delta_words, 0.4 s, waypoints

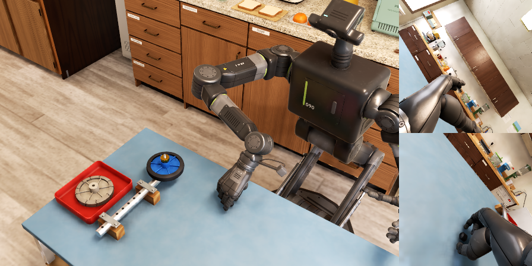R 101 1031 844, -13 99 11, -63 0 -78, 22, tips 15 22 124, 15 73 126, 6 44 74, -10 40 66, -22 39 60. L 450 799 631, -96 -28 -5, -10 17 98, 96, tips 15 12 123, 21 -106 124, 4 -106 125, -13 -107 122, -28 -104 102. Base. Camera 1899, 0 66 75, 100 0 0

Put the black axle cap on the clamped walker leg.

R right 3 down 2 near 1 tipaway 15 tipleft 19t500500500i500500500m500500500r500500500l500500500 L right 0 tipaway 0m500500500 B500500500
